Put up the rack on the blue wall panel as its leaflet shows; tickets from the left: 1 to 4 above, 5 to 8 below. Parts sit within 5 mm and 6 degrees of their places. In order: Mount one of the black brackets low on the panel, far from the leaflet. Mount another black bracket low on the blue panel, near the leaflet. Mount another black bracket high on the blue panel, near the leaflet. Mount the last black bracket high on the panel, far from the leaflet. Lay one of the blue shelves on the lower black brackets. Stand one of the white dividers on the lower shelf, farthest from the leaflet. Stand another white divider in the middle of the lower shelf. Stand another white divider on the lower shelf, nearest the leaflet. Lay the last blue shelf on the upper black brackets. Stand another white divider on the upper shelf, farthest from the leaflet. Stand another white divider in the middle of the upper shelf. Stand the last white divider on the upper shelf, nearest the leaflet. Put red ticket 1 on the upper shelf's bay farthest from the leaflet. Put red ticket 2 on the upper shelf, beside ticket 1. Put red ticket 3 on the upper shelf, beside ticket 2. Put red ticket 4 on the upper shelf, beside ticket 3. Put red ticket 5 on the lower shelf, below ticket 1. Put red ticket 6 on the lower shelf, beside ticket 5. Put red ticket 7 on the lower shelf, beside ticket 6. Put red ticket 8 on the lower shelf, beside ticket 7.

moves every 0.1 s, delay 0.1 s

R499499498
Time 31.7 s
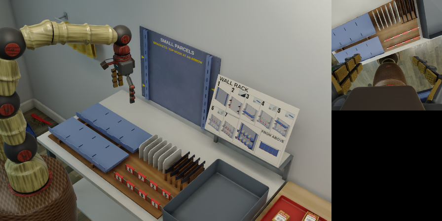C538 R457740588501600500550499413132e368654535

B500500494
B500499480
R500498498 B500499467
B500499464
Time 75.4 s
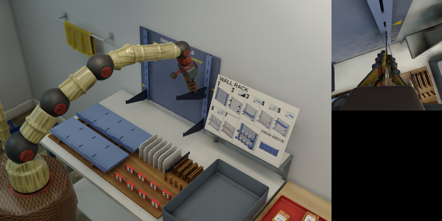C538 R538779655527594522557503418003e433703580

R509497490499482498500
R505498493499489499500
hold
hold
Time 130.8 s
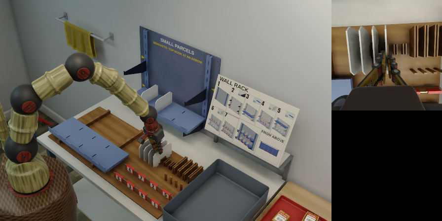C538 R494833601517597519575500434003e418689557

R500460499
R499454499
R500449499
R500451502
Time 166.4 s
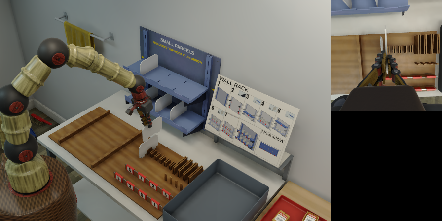C538 R480799615518596519575499434003e396672554

R487455530
R487455530
R488454530
R488455530501500500500
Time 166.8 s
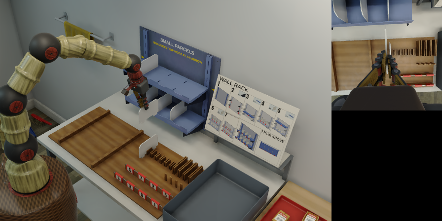C538 R475780627518597519575499434003e390668554

R488456530
R488455530
R489456531
R493458532
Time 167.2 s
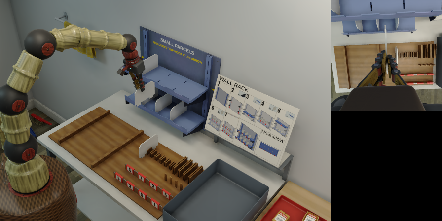C538 R470762640518596519575499434003e386665556

R505468536501499500500
R519478540
R529490542
R535496541
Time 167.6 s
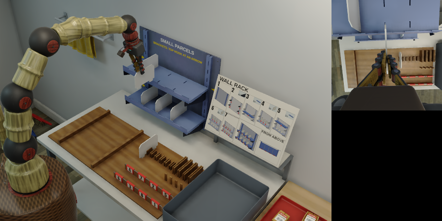C538 R472748656518596519575499434003e390668565

R536498539
R535498537
R531501534
R526506528
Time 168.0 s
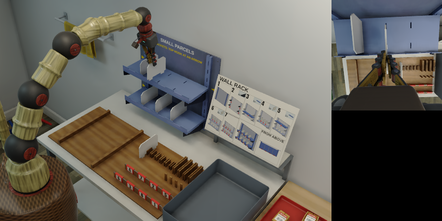C538 R487747673517597519575500434003e405680581

R516512517
R507515506
R501508499
R499500497
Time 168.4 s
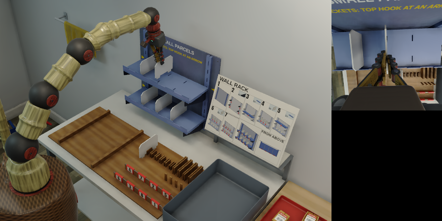C538 R495753682518596520575500434003e412690589

hold
hold
hold
hold
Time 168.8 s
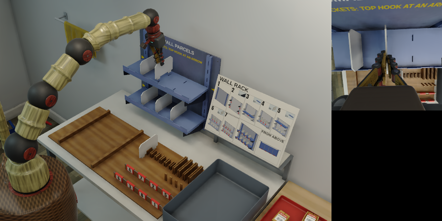C538 R495753682518596520575500434003e412690589

R499500498
R499503497
R500506498
R500507498
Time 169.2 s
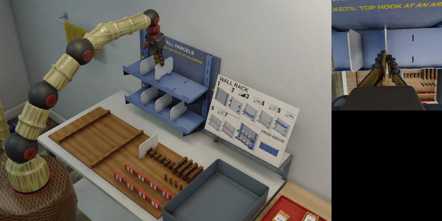C538 R495754682518596520575500434003e412691589

R499508498
R499508498
R499506498
R499506498
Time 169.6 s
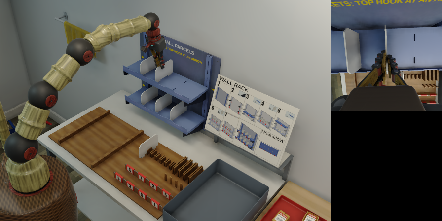C538 R495759682518596520575500434003e412691589

R499504498
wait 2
R499502498500500500510
R499502498500500500508
hold
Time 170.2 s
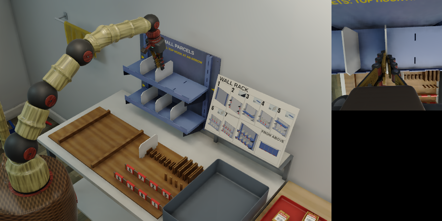C538 R495760682518596520575500434003e412691589

hold
hold
hold
hold
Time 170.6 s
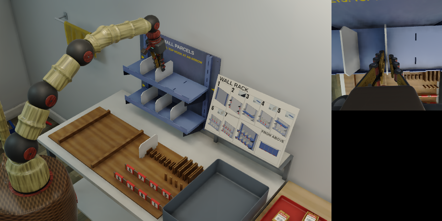C538 R495761682518596520575500434014e412692590

hold
hold
hold
hold
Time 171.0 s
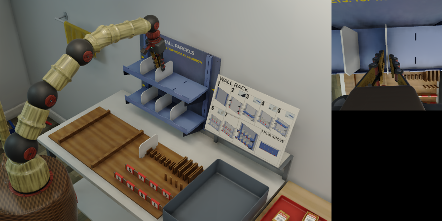C538 R495761682518596520575500434014e412691589

R497487496
R493475491
R484469481
R475475471
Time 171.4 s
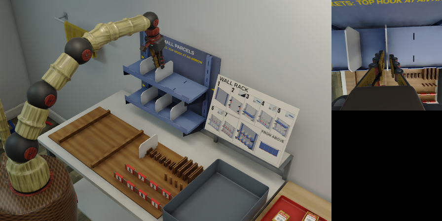C538 R493755681518596520575500434014e411689588

R468486463
R465496458
R463503456
R464505457
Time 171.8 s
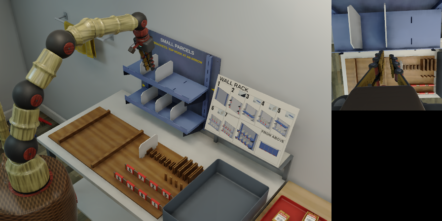C538 R480751665519596521575500434014e399675574

R467510457
R472517457
R485530461
R497541467
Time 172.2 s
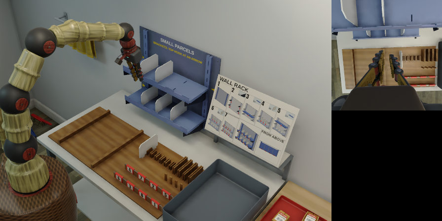C538 R467757648519596521575500434014e386666559

R505548472
R508549473
R507548473
R506547472500501500500
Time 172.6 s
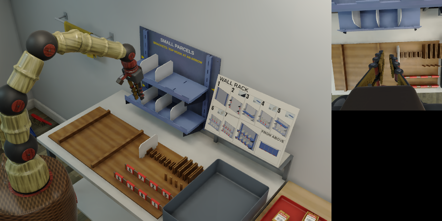C538 R470778636518596520575500434014e387667557

R506547472
R507547473
R508548474
R507548475499500500500
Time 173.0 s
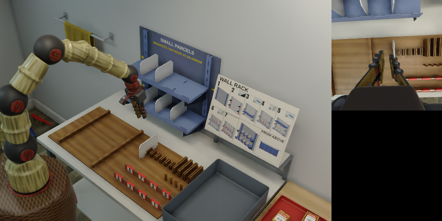C538 R473799626518596520575500434014e393671557

R506547478
R504543483
R502535489
R500525494
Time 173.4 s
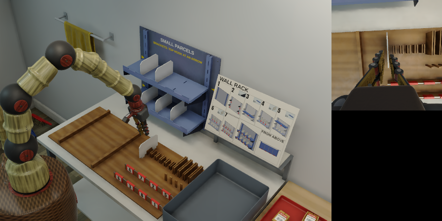C538 R475819618517597519575500434014e401678560

R500512497
R499503498
hold
hold
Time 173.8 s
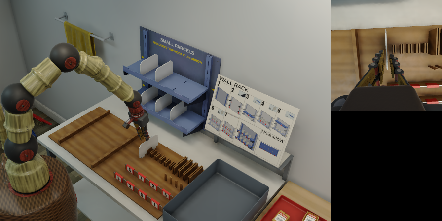C538 R476824617517597519575500434014e405682561

R500506499
R500515499
R499519499
R499516499
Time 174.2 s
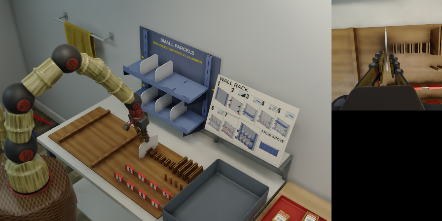C538 R476829617517597519575500434014e406683563

R499511498
R499506498
R499502498
hold
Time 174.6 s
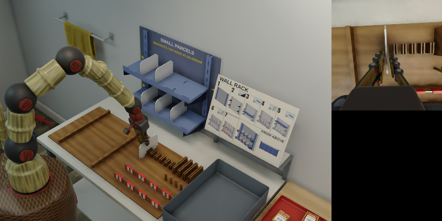C538 R476833617517597519575500434014e408686564

hold
hold
R500498499500500500486
hold
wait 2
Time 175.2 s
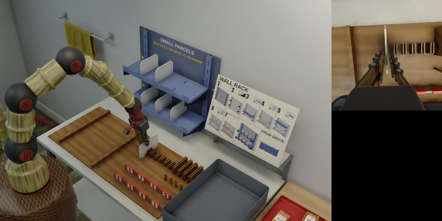C538 R476834617517597519575500434014e409687564

hold
hold
hold
hold
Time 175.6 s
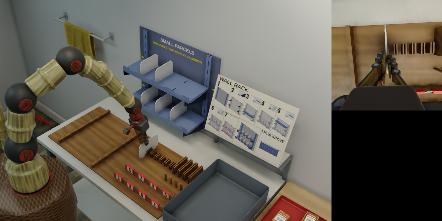C538 R476834617517597519575500434003e409687564

hold
hold
R499487499
R499473499
R500459499
